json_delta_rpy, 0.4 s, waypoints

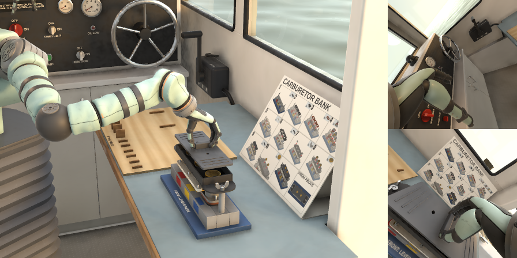R 234 -691 183, 0 0 -100, 85 -53 0, 37, tips 13 14 105, 18 65 106, 3 61 105. L 440 369 383, 0 0 -100, -100 0 0, 81, tips 13 10 103, 18 -89 104, 3 -89 105. Base. Camera -817 -1516 786, 72 58 -39, 63 -78 0

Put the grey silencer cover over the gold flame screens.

{"right": {"position": {"x": 0.8, "y": -1.0, "z": -6.6}, "rotation": {"roll": -1.5, "pitch": 0.0, "yaw": -1.7}, "grip": 0.28, "thumb": {"thumb_x": 1.4, "thumb_y": 10.9, "thumb_z": -1.3}, "index": {"index_x": -0.9, "index_y": -8.9, "index_z": -1.3}, "middle": {"middle_x": 0.3, "middle_y": -1.2, "middle_z": -0.3}}, "left": {"position": {"x": -0.1, "y": 0.2, "z": 0.0}}}
